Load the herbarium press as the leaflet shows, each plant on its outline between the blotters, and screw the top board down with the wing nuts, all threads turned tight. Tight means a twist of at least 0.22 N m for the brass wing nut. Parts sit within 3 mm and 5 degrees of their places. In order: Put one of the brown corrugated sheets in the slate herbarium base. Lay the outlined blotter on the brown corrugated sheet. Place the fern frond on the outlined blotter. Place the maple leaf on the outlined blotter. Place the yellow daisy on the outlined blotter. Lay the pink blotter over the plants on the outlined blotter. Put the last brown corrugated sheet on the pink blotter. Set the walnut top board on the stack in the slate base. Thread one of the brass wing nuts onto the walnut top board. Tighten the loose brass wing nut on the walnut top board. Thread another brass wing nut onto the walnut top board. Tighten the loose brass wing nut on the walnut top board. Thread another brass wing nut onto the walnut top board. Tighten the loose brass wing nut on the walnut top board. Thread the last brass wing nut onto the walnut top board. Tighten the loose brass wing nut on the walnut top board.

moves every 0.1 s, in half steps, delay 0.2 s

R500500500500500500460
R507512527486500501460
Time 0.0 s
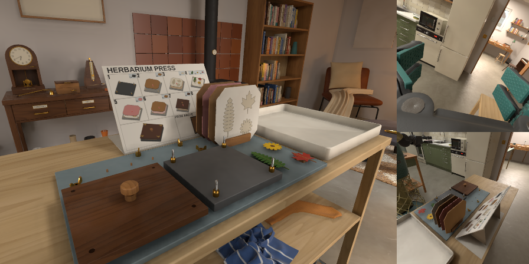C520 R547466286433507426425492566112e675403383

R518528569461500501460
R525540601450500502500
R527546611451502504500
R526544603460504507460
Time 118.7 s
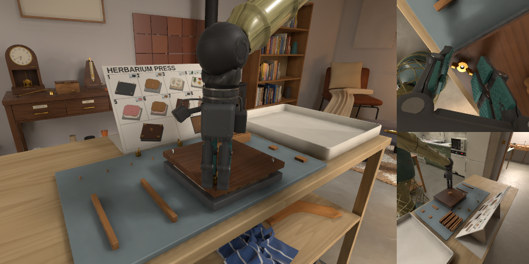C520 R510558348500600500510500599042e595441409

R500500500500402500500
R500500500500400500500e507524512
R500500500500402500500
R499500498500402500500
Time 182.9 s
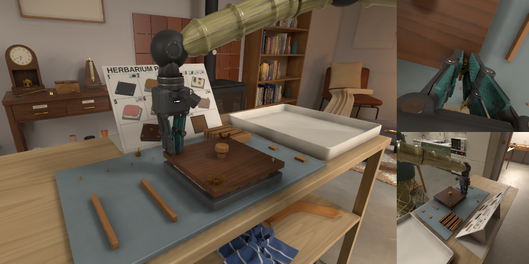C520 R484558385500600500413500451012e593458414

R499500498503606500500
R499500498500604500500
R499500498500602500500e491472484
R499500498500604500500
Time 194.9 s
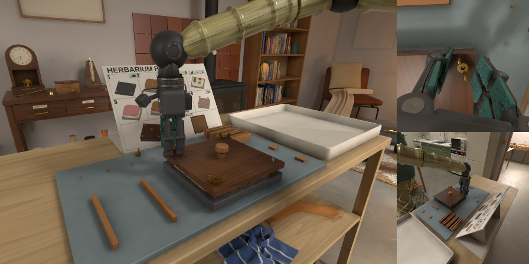C520 R484558385500600500463500593042e593461415

R500500497499402498500
R500500497499402498500
R500500500500400500500
R500500500498400501500
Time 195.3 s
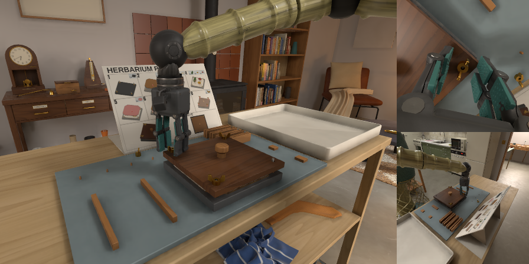C520 R484558385501600500409501541042e594465416

R500500500500402500500
R500500500500402500500e504516505
R500498497499402498500
R502498499500402500500
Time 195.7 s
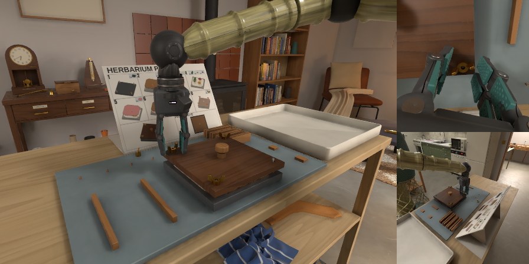C520 R484558385500600500406500467042e595467417

R499500498500402500500
R499500498500402500500
R499500498500400500500e500516503
R502500499500402500500e505526506
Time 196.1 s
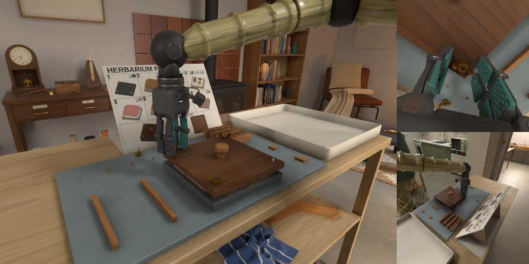C520 R484558385500600500454500411042e595470418

R502500499500432500500
R500500500500472500500
hold
hold
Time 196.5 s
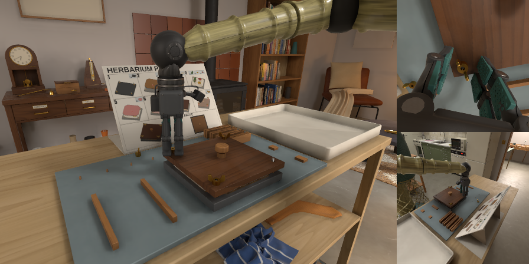C520 R484558385500600500512500401042e596474419

R500498497500504500473
R500500500500510500500
R500500500500522500500
R502500499500536500500
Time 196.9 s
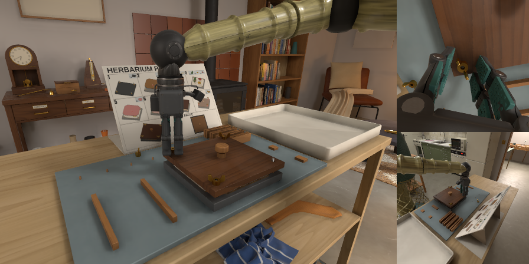C520 R484558385500600500510500401028e596473419

R499498498500562500500e500500500
R499498498500588500497
R499498498500600500500
R500498497502600499500
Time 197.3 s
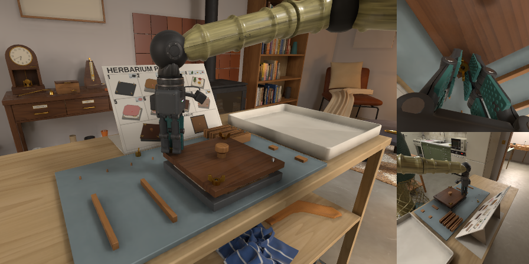C520 R484558385500600500473500404014e596473419

R500498497502600499500
R499498498501600502500e503496500
R500498500501600502500
R500498500500602500500
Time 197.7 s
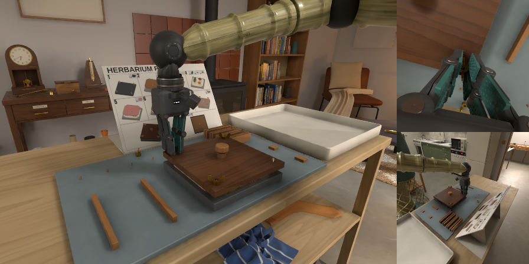C520 R484558385501600500413501450013e595471418

R499498498500600500500
R499498498501600502500
R499498498501602502500
R500500500500600500500
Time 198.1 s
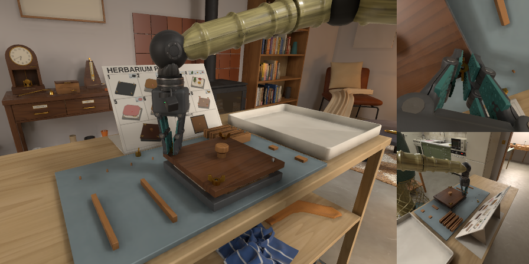C520 R484558385500600500403500525013e595469418

R500500500500600500500e499494498
R500498500500600500500
R500498500500602500500
R499498498503602500500
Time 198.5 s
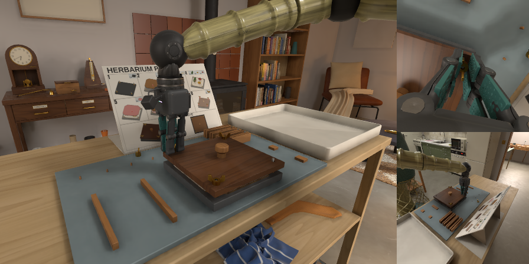C520 R484558385500600500448500585013e595467417

R499498498503592500500
R499498498500566500500
R499498498500544500500
R502498499500536500500e501504502
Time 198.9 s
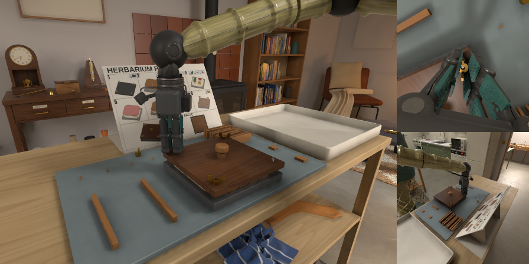C520 R484558385500600500517500599013e594463416

R500498497500532500500
R499500498501532502500
R499500498501536502500
R499500498500558500500
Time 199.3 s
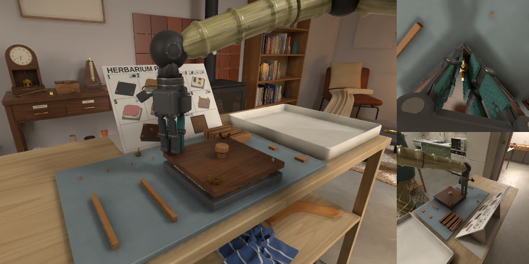C520 R484558385501600500543500590013e594463416

R500500500500586500500
R500498500500598500500
R499498498500600500500
R499498498503602500500
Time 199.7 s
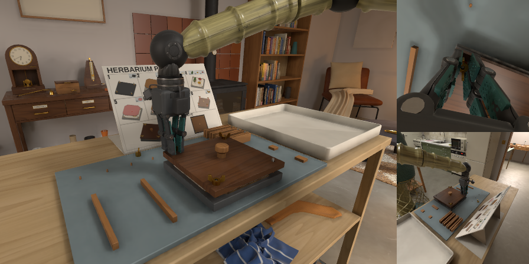C520 R484558385500600500582500557013e593461415

R499498498503600500500
R499498498500602500500
R500498500500602500500e498486494
R500498500501602502500
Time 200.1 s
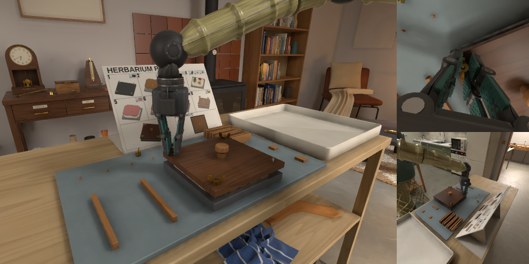C520 R484558385500600500599500483013e592456413

R499498498501600502500e491468484
R499498498500580500500e484454475
R499498498500540500500
hold
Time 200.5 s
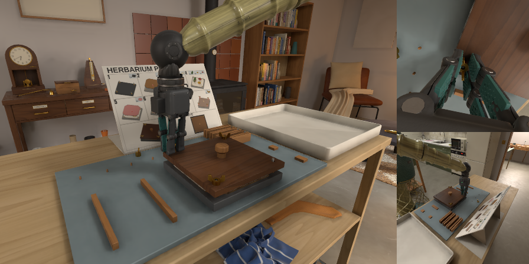C520 R484558385500600500560500420013e591452411

R500498500500500500500
hold
R499498498500480500529
R499498498500438500500
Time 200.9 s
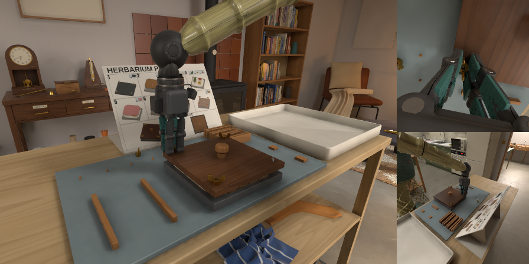C520 R484558385500600500552500414013e589448409

R500500500500406500500
R503502500500398500500
R502500499500396500500
R500500497500398500500e510536517
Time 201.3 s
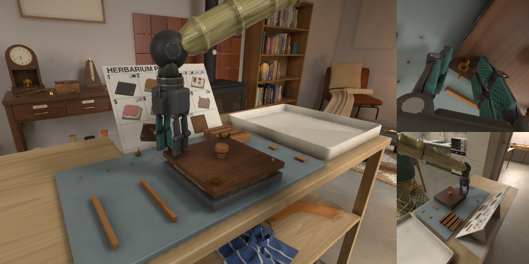C520 R484558385500600500587500451042e590450410

R499498498500396500500
R501502502500398500500
R500500500500400500500
R500500497499402498500e503522508
